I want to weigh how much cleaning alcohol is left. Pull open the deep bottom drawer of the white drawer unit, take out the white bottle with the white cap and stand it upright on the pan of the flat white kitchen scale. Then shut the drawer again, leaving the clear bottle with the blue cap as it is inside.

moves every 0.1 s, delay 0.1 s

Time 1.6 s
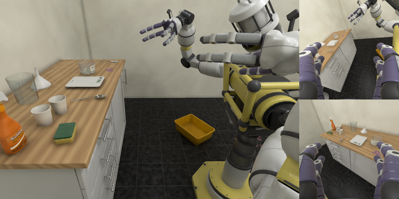C529 R508552566425534443441504581202t529383735i529616735m471616735r471384735e597623671 L571543407452528583586534538202t529617735i529383734m471383734r471617734e560616293

hold
Le504501496
Le512502489
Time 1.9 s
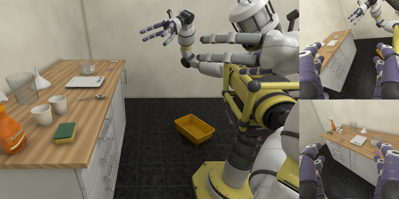C529 R508552566425534443441504581202t529383735i529616735m471616735r471384735e597623671 L571543408452528583586534538202t529617735i529383734m471383734r471617734e561616292

Le518501485
Le519503484
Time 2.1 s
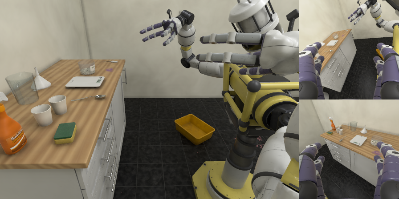C529 R508552565425534443441504581202t529383735i529616735m471616735r471384735e597623672 L571543408452528583586534538202t529617735i529383734m471383734r471617734e563617291

Le519503485
L499501500t500490500i500510500m500510500r500490500e517502488
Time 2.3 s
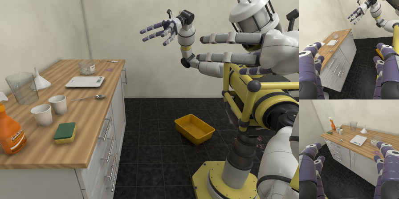C529 R508552566425534443441504581202t529383735i529616735m471616735r471384735e597623672 L571544408452529583586534538202t529617735i529383734m471383734r471617734e567617287

L498503500500500498500t500488500i500512500m500512500r500488500
L495507501499499495500t500489500i500511500m500511500r500489500
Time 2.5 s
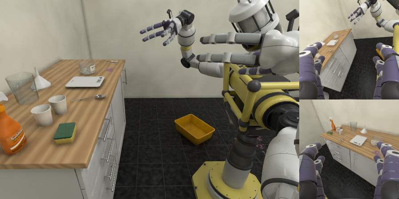C529 R508552566425534443441504581202t529383735i529616735m471616735r471384735e597623672 L571544408452529583586533538191t529608735i529392735m471392735r471608735e572617284

L489511502498498492500t500493500i500511500m500511500r500489500
L485516504496497489500t500494500i500511500m500511500r500489500
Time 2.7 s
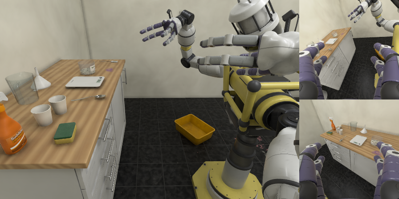C529 R508552566425534443441504581202t529383735i529616735m471616735r471384735e597623672 L568547408453533582588529539180t529603735i529397735m471397735r471603735e573616283

L481522504496497485500t500495500i500511500m500511500r500489500
L478525504496496483500t500494500i500511500m500511500r500489500
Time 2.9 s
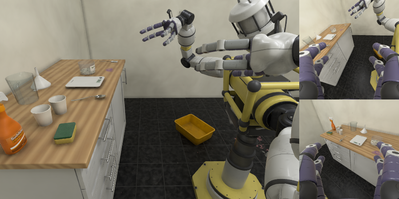C529 R508552565425534443441504581202t529383735i529616735m471616735r471384735e597623672 L566550409454539580589523539171t529600735i529404735m471404735r471596735e573615283

L475529503496495483500t500493500i500511500m500511500r500489500
L475530503497496483500t500492500i500511500m500511500r500489500
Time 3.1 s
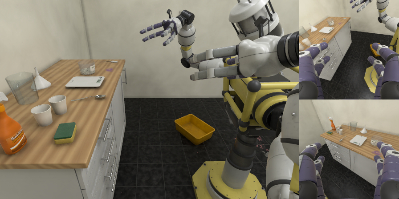C529 R508552565425534444441504581202t529383735i529616735m471616735r471384735e597623672 L561556410458547578590512541161t529596735i529410735m471410735r471590735e574615282

L474534502499496482500t500492500i500511500m500511500r500489500
L473536502500497482500t500491500i500511500m500511500r500488500
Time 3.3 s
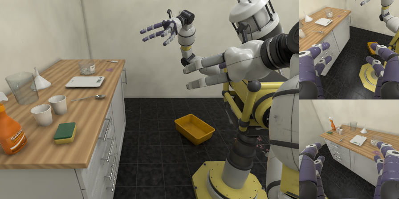C529 R508552566425534444441504581202t529383735i529616735m471616735r471384735e597623672 L555564410463554576590500543149t529591735i529417735m471417735r471584735e574616283

L473538501502497483500t500491500i500512500m500512500r500488500
L474539500504498484500t500491500i500512500m500512500r500488500e520528490
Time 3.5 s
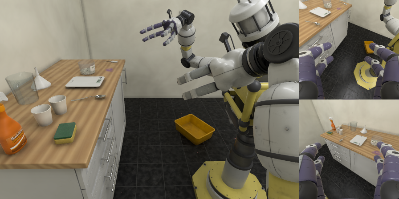C529 R508552566425534443441504581202t529383735i529616735m471616735r471384735e597623672 L550572411470558576589487545137t529586735i529423735m471423735r471576735e574620283

L476538498505498485500t500491500i500512500m500512500r500488500e540518477
L478535497506498487500t500490500i500512500m500512500r500488500e554504470
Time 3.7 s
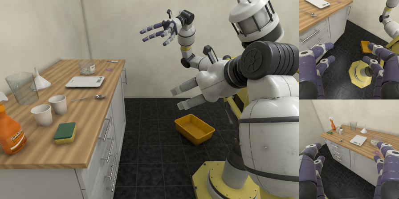C529 R508552565425534443441504581202t529383735i529616735m471616735r471384735e597623672 L544581411478559578586474544124t529580735i529431735m471431735r471569735e577627281

L479533497507497489500t500490500i500512500m500512500r500488500e559495470
L480532497508497490500t500490500i500512500m500512500r500488500e560489472
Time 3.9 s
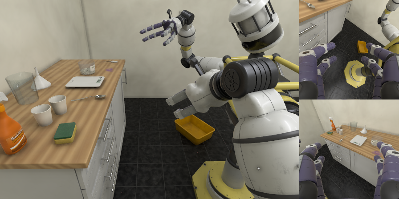C529 R508552566425534443441504581202t529383735i529616735m471616735r471384735e597623672 L539590410484556581581461543107t529572735i529440735m471440735r471560735e593628273

L479534498508497490500t500489500i500512500m500512500r500488500e560478474
L479535498509496491500t500488500i500512500m500512500r500488500e559466478
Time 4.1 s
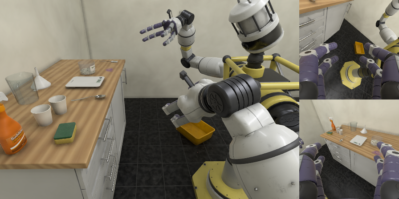C529 R508552566425534443441504581202t529383735i529616735m471616735r471384735e597623672 L536595410487554583578454542097t529567735i529445735m471445735r471555735e599627270

L477538498510495490500t500488500i500512500m500512500r500488500e556461481
L476541498510494490500t500488500i500512500m500512500r500488500e545462486
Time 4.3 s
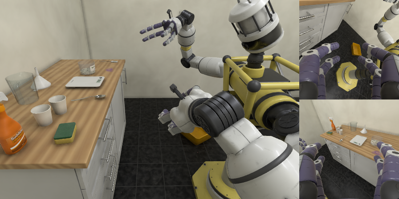C529 R508552566425534443441504581202t529383735i529616735m471616735r471384735e597623672 L531603410490549587573445540082t529560735i529452735m471452735r471548735e610622266

L475545499511493490500t500488500i500506500m500506500r500494500
L476547500511492490500t500487500i500505500m500505500r500495500
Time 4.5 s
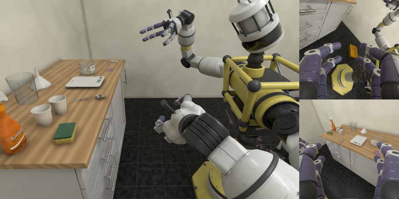C529 R508552566425534443441504581202t529383735i529616735m471616735r471384735e597623672 L526612410491543590567436537068t529552735i529459735m471459735r471541735e617616263

L477549499511491490500t500487500
L477550500511489490500t500493498i500513497m500513497r500487497
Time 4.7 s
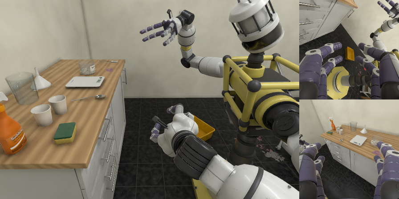C529 R508552566425534443441504581202t529383735i529616735m471616735r471384735e597623672 L521623411490535593559427534057t529544735i529461735m471461735r471539735e621613262

L477548500510487490500t500496500i500501500m500501500r500499500
L478549501509486490500t500499500
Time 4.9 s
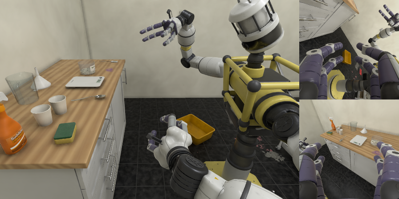C529 R508552565425534443441504581202t529383735i529616735m471616735r471384735e597623672 L516633411486528595551419531046t529539734i529467734m471467734r471533734e623612262

L479546502508485491500r500506501
L480546504507484491500
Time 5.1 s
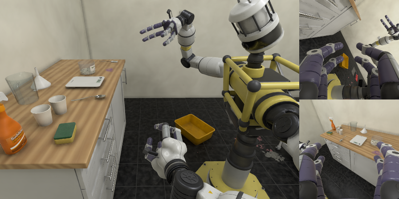C529 R508552565425534443441504581202t529383735i529616735m471616735r471384735e597623672 L511643411479522595541414529048t529538735i529464734m471464734r471536734e623613262

L481543505505483491500
L482541506504483491500
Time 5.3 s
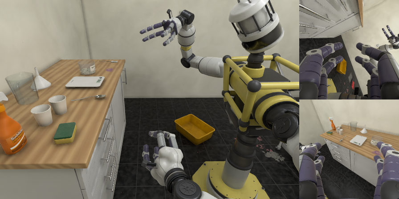C529 R508552566425534443441504581202t529383735i529616735m471616735r471384735e597623672 L506653412470518594532409527049t529538735i529463735m471463735r471537734e623616262

L483539508504483492500
L483540509504482492500
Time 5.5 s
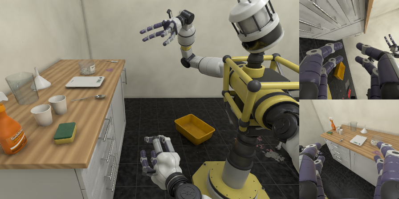C529 R508552566425534443441504581202t529383735i529616735m471616735r471384735e597623671 L502661414461517591522406527050t529538735i529463735m471463735r471538734e622620262

L485539510503482492500
L485538511502482492500
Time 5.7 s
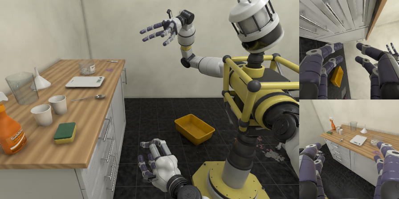C529 R508552566425534443441504581202t529383735i529616735m471616735r471384735e597623672 L497670415451516586513404526050t529538735i529463735m471463735r471538734e621626263

L485536511503482493500
L485535510503481494500
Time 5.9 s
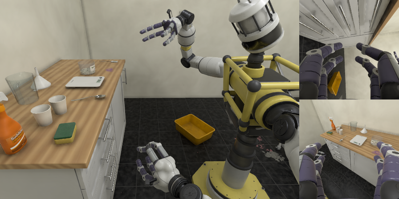C529 R508552566425534443441504581202t529383735i529616735m471616735r471384735e597623672 L493679418442517579504403524050t529538735i529463735m471463735r471538734e620636265

L486534509502481494500
L487534511502481494500
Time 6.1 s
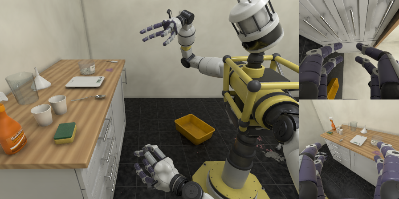C529 R508552565425534443441504581202t529383735i529616735m471616735r471384735e597623672 L490686419432518571497403522050t529538735i529463735m471463735r471538734e621649268

L486532511502481495500
L486531511501482496500
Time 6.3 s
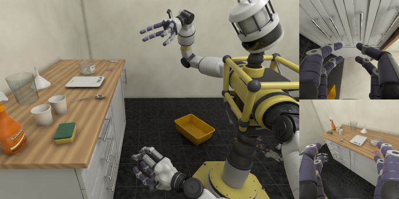C529 R508552566425534443441504581202t529383735i529616735m471616735r471384735e597623671 L487694421424520562490402519050t529538735i529463735m471463735r471538734e621663273

L487532513501482495500e497566542
L487531513501481495500e494561545
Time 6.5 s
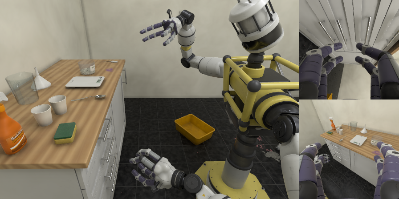C529 R508552565425534443441504581202t529383735i529616735m471616735r471384735e597623671 L483701423418523552484403517050t529538735i529463735m471463735r471538734e621677281

L487530512500481495500e492557550
L487529513500482495500e490553553
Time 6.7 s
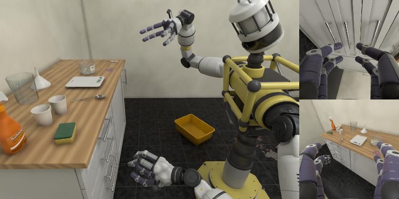C529 R508552566425534443441504581202t529383735i529616735m471616735r471384735e597623671 L480709425413525541478403514050t529538735i529463735m471463735r471538734e620690290

L487530514500481494500e489553559
L487529514500481494500
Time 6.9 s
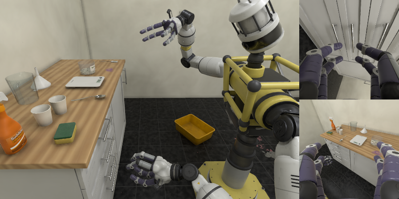C529 R508552565425534444441504581202t529383735i529616735m471616735r471384735e597623671 L477716427409529530473404510050t529538735i529463735m471463735r471538734e619701301

L488527514499482495500
L488524512499483495500
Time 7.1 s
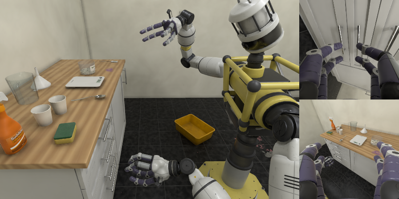C529 R508552565425534443441504581202t529383735i529616735m471616735r471384735e597623671 L475722429407533518468406506050t529538735i529463735m471463735r471538734e617712313

L490520510500486495500
L492515508500489496500
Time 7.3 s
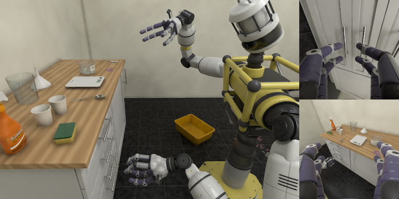C529 R508552566425534444441504581202t529383735i529616735m471616735r471384735e597623671 L472728431407536508464407503050t529538735i529463735m471463735r471538734e615720326

L495509506499493498500
L497503503499496499500
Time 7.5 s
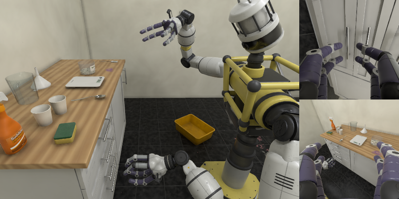C529 R508552566425534444441504581202t529383735i529616735m471616735r471384735e597623671 L471731432408538501462408500050t529538735i529463735m471463735r471538734e614724335

L498501501500498499500
hold
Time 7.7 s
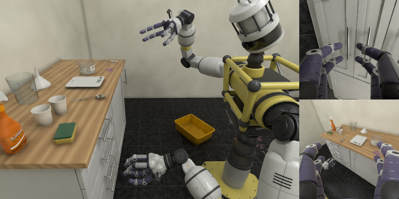C529 R508552566425534443441504581202t529383735i529616735m471616735r471384735e597623671 L470732433408539499461408500050t529538735i529463735m471463735r471538734e613725339

hold
hold
hold
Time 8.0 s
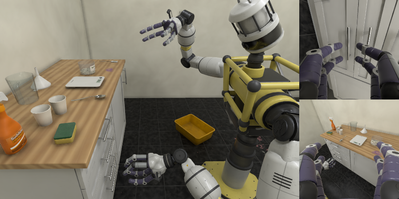C529 R508552566425534443441504581202t529383735i529616735m471616735r471384735e597623672 L470732433408539499461408499050t529538735i529463735m471463735r471538734e613725339

L495503501500500501500t500495500i500505500m500505500r500496500
L488507502
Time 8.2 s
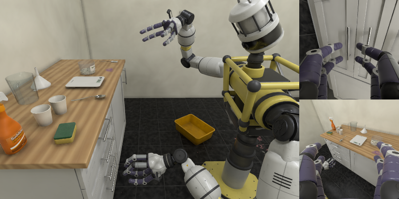C529 R508552566425534443441504581202t529383735i529616735m471616735r471384735e597623672 L470732433408539499461408499049t529538735i529463735m471463735r471538734e613725339

L477513503500500502500t500495500i500505500m500505500r500496500
L470516504500500503500t500495500i500505500m500505500r500496500
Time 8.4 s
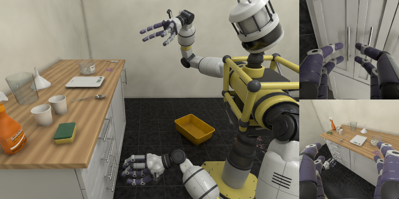C529 R508552566425534443441504581202t529383735i529616735m471616735r471384735e597623672 L465735433407538498462407499040t529533735i529467735m471467735r471534734e611726341

L468517504500500503500t500495500i500505500m500505500r500496500
L469515503t500495500i500505500m500505500r500496500
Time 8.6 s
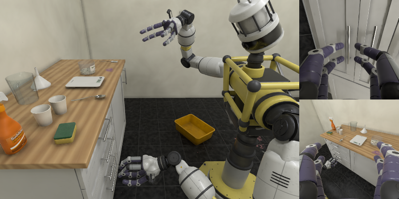C529 R508552566425534444441504581202t529383735i529616735m471616735r471384735e597623671 L458738434407535498465407499034t529530735i529470735m471470735r471532734e608726344

L474512501500501502500t500495500i500505500m500505500r500496500
L479508500t500495500i500505500m500505500r500496500e493499506
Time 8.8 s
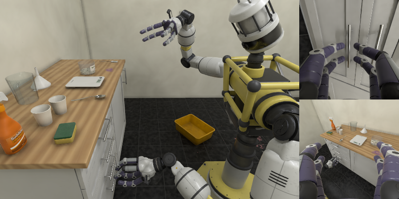C529 R508552566425534444441504581202t529383735i529616735m471616735r471384735e597623671 L451741434406534498466406500028t529527735i529473735m471473735r471530734e605725346

L484507500t500495500i500505500m500505500r500496500e494500505
L487504500t500495500i500505500m500505500r500496500
